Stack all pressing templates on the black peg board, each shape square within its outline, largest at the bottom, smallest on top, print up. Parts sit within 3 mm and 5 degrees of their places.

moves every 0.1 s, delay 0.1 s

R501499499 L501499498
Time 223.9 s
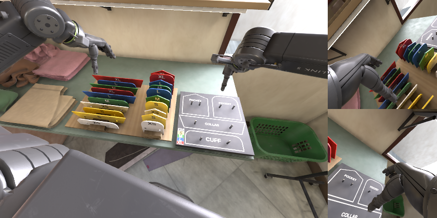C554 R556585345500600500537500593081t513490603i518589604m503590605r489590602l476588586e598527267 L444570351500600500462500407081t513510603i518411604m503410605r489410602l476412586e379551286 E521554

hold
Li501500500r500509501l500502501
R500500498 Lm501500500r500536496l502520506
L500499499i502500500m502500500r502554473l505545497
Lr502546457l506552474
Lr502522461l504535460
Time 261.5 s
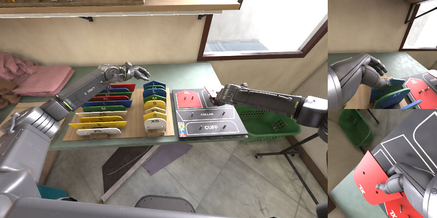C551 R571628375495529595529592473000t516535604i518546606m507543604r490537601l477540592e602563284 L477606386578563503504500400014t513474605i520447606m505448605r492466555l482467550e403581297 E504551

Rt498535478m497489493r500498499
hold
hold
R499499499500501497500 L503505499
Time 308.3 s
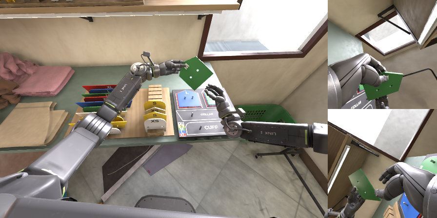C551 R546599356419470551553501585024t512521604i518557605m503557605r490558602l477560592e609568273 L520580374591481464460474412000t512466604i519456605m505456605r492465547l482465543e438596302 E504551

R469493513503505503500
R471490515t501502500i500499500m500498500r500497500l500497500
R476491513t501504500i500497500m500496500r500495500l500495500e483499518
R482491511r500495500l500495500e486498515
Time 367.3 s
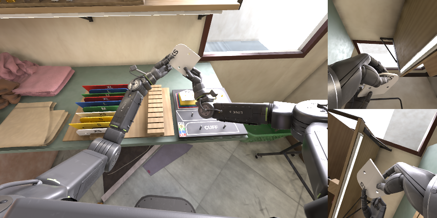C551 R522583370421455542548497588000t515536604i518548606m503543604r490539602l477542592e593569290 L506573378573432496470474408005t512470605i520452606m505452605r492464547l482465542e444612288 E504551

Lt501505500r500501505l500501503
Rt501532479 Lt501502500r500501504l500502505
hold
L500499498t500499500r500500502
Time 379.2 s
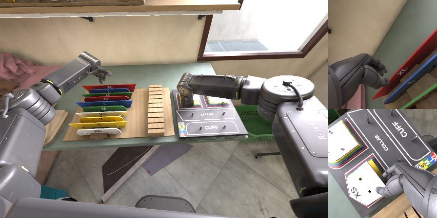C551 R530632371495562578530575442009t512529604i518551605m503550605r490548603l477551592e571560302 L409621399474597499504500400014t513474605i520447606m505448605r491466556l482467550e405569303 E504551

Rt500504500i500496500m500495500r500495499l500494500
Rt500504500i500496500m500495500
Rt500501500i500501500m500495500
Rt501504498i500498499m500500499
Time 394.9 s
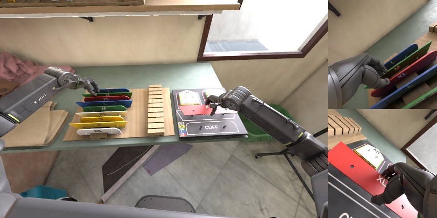C551 R557630352494600500493500600058t513504604i517575605m503575605r490574602l478569593e605589267 L407621375514599501504500400014t513474605i520448606m505448606r492467556l482467550e381573278 E504551

R500518499 L502525499500500501500t500497500i500505500m500503500
R500518499 L502524499t500495500i500507500m500506500
R500517499t500510500i500495500m500497499r500498500l500499500 L502521498t500495500i500507500
R501513499t500503500i500498500m500499500r500499500l500501500 L501513498t500495500i500508499m500506499
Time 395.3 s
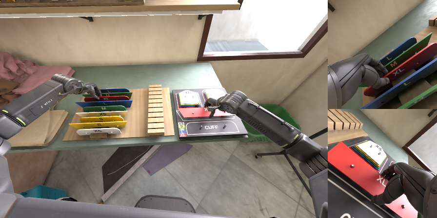C551 R557636352494600499493500600058t513504604i517575605m503575605r490574602l478570593e604590267 L408629375513599501504500400007t513471605i520452606m505451606r492467556l482467550e382576279 E504551

R500508499t500499500i500501500m500501500r500501500l500501500 L501506499t500495500m500506499
Rt500499500i500501500r500502500l500504499 Lt500498500i499503499m500503500
Rt500498500i500502500m500502500r500503500l500503499 L501500499t501491497i498505498m500502499r500500499
Rt500498500i500503500m500503500r500503500l500503499 Lt502483493i497508497m500505497r500500497l501500498
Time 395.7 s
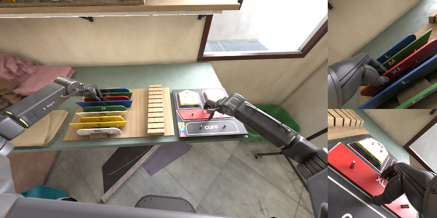C551 R556639353494600500493500600061t513503604i517576605m503576605r490576602l478570593e604591267 L408631375513599501504500400001t513469605i520456606m505456606r492467555l482467550e383577279 E504551

Rt500494500i500506500m500505500r500505500l499507498 Lt503478490i497511496m500508495
Rt500495500i500504500l499507498 Lt502480491i497511495
R501498499t500497500l499510497 L501498499t502480491i497513495m499510495r500500498l501500498
R501491499l499508497 L501492499r500500498
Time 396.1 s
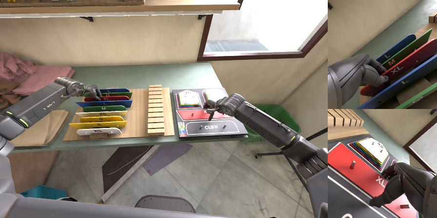C551 R556639353494600500493500600071t513497604i517581605m503580605r490581602l478574592e604591267 L408632375513599501504500400000t513467604i520456606m506456605r492467553l482467548e383577279 E504551

R500481499 L501483499i496512495r500500498l500500498
R499467498501499499500l499504498 L500471499
R496455498503499498500 L501461499t502478491m498508496r500500498l500500498
R491454496508497495500 L508453499500500499500
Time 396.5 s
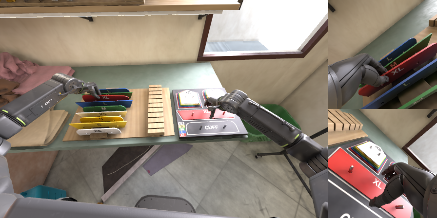C551 R556632352495600500493500600071t513497604i517581605m503581605r490581602l477579590e605590267 L408626375513599501504500400000t513469605i521457606m507457605r492467551l482467546e382576279 E504551

R485459495513495493500t500498500i500502500m500502500r500503500l499504498 L517450499500500498500
R480468493517493491500 L532453499499501494500i496510496r500499498l500499498
R478473493519493490500m500502500 L545459500499502489500
R478477493520493489500 L555466500499503484500
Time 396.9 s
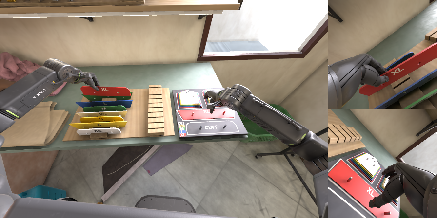C551 R551618352504598517486484598075t513496604i517583605m503582605r490584602l477580590e606587268 L416609375518598500503500400000t513468605i520457606m506457605r492466548l482466544e382571281 E504551

R478479493520493489500 L561471499500503481500
R477481493521492490500 L563475498499503480500i497512495m498509495r499499499l500499500
R476481493521492490500e495506501 L564479497498504480500
R475481492521492490500 L566483495497505481500
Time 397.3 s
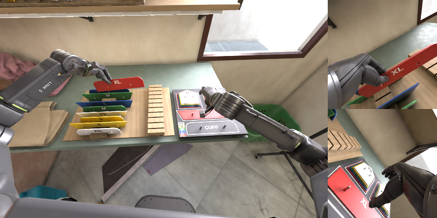C551 R544612351514591540474464590075t513495604i517583605m503583605r490584602l477580590e605590267 L437601374538592498500498400000t513468605i521457606m504457605r491465547l482465543e386572285 E504551

R475481493521493490500 L567486494496505482500
R473482492521493490500 L567490492495505483500
R472482492521493491500 L568492491494506484500
R471481492521493491500 L568495490493506485500
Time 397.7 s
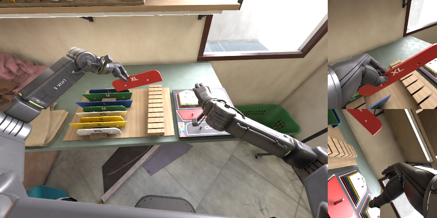C551 R536606349520578559464450579075t513495604i517583605m503583605r490584602l477580590e602592268 L457597372553584491494494400000t512468605i521457606m503457605r491465547l482465543e391575290 E504551

R470481492521493492500 L568496490493506486500
R468481492522493492500 L567498489493506487500
R466482491522493493500e483513506 L566498489493507488500
R465481492522493493500e482512508 L560499489493506489500
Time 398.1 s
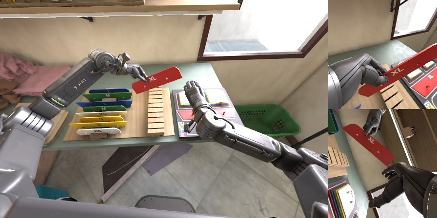C551 R526599348521560577453437562075t513495604i517583605m503583605r490584602l477580590e598597269 L479596369564574480486487402000t512468605i521457606m503457605r491465547l482465543e400579296 E504551

R465482493522493493500e481511508 L552499490494506491500
R465483496522493493500e480510509 L540500492495504493500
R467485500521494494500 L529500494497503495500
R473489507517495495500 L516500496498502497500
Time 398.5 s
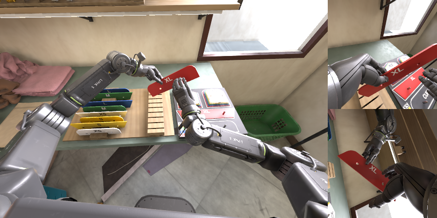C551 R514593347519537591443429541075t513495604i517583605m503583605r490584602l477580590e591600272 L496596365570566471478482404000t512468605i521457606m503457605r491465547l482465543e409582301 E504551

R481493512513496497500
R490497511508497498500 L502499498
R496498506
hold
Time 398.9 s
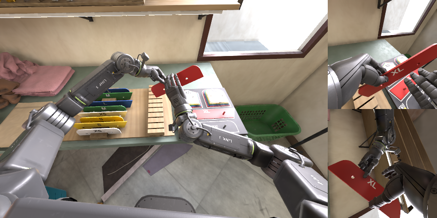C551 R508590351516523596439426528075t513495604i517583605m503583605r490584602l477580590e586602275 L499596365570564469476481405000t512468605i521457606m503457605r491465547l482465543e412583302 E504551

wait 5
L500500499
hold
hold
R497503501500502503500 L500499499
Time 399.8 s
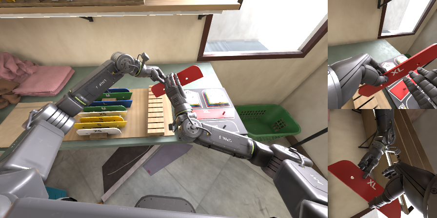C551 R508590351516523596439426528075t513495604i517583605m503583605r490584602l477580590e586602275 L499596365570564469476481405000t512468605i521457606m503457605r491465547l482465543e412583302 E504551

R495507504500503505500
R495511512501504506500
R498512520501503505500
R501510523501502504500 Lt503478490i496512494r500499500
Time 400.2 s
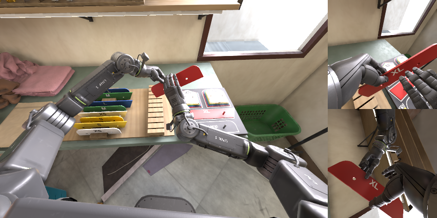C551 R507592353517523596442424529075t513495604i517583605m503583605r490584602l477580590e583604275 L499596365570564469476481405000t512468605i521457606m503457605r491465547l482465543e412583302 E504551

R503507522500501502500t500504500i500498500m500497500r500498500l500496502e493497508
R504503514t500509500i500492500m500492500r500492500l500494502
R504500507t500505501i500496501m501500500r500494500l500499501
Rt500506501i500497500m500499500r500494500l500499500
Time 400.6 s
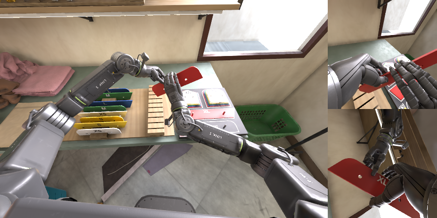C551 R508595360518523595446422530068t513499604i517580606m503580605r490581602l477577591e580604277 L499596365570564469476481405000t511469605i523459605m503457605r491464547l482465543e412583302 E504551

Rt500511500i500495500m500497500r500495500l500499500
Rt500515500i500493500m500494500 Lt505477490i494511495m501509494
Rt500495499i500502499m500496500l500497501
Rt500497500i500501500r499500500
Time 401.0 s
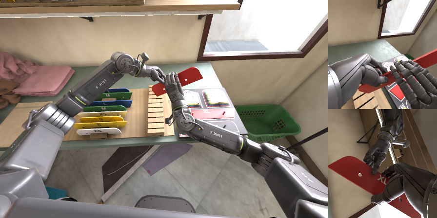C551 R508595361518524595445422530058t513505605i517576606m503576605r490575602l477576591e581604277 L499596365570564469476481405000t511469605i522459605m503457605r491464547l482465543e412583302 E504551

Rt499503500i500498500 Li498510496m502510494
Rt500512500i500495501m500498500r500499500
Rt500516499i500493500
Rm500497499
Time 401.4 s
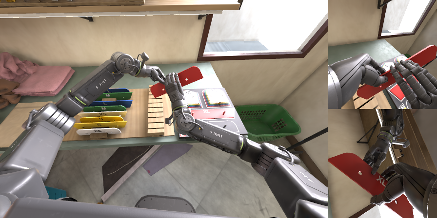C551 R508595361518524595445422530059t513504605i517575606m504575605r489574602l477573592e581604277 L499596365570564469476481405000t511468604i518457606m501457604r491464547l482465543e412583302 E504551

Ri500493500m500496500r500498500 Li498513494m503510494
Rt500506500i500497500m500498500r500499500
Rt500499500i500500501m500500501r499500500
Rt500499500i500501500m500501500r500501500l500501500 Lt504478490i501511495m502509495
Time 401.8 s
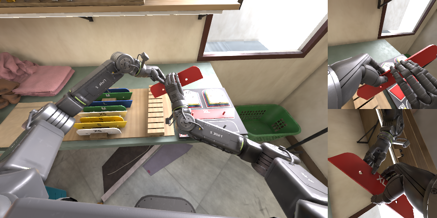C551 R508595361518524595445422530058t513505605i517575605m504575605r489574602l477573592e581604277 L499596365570564469476481405000t511468604i516457606m502457604r491464547l482465543e412583302 E504551

Rt500498500i500502500m500502500r500502500l500502500
Rt500498501i500503500m500503500r500503500l500502499
Rt500498501m500504500r500504500l500503499 Li496513494m500508496
Rt500492500i500506500m500509500r500510500l500509496
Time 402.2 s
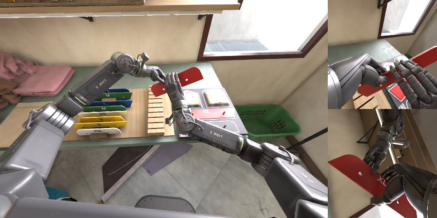C551 R508595361518524595445422530063t513502605i517577606m503577606r489576602l477575592e581604277 L499596365570564469476481405000t512468604i521457605m505456605r491464547l482465543e412583302 E504551

Rt500491499i500506500m500509500r500511500
Ri500507499r500508500 Li493513494m500510495
Rt500496499m500503499l499506497
Rl499506497
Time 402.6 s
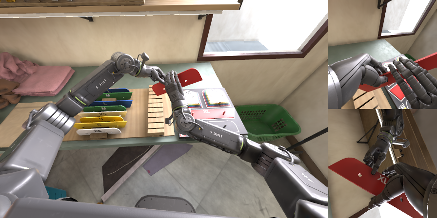C551 R508595361518524595445422530080t513493604i518585606m503586606r489587602l478581589e581604277 L499596365570564469476481405000t511468604i522459605m504456605r491464547l482465543e412583302 E504551

L500499499
Ri500502499 Lt505477490i494512494m502511494
hold
Lt506477490m501510495
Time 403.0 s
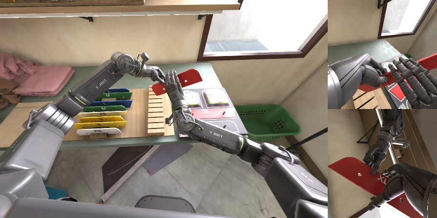C551 R508595361518524595445422530081t513491604i517585606m503587605r489588602l477586587e581604277 L499596365570564469476481405000t511469604i521460605m504456605r491464547l482465543e412583302 E504551

Li496511495m498506497
R499498495
R498496489
R495494481 Lt506478490i498511495m498508496
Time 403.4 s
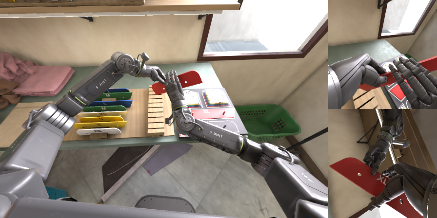C551 R508595360518524595445422530081t513491604i517584606m503587605r489588602l477586587e581604277 L499596365570564469476481405000t511468604i519458605m507455605r491464547l482465543e412583302 E504551

R493492474
R493492472 Lt507478490m499509495
R494493475
R496495482
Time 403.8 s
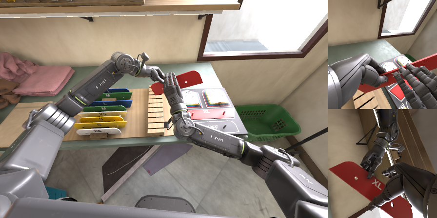C551 R506593352518524595445422530081t513491604i517584606m503587605r489588602l477586587e581606275 L499596365570564469476481405000t512467604i519457606m507455605r491464547l482465543e412583302 E504551

hold
R499498495
hold
hold
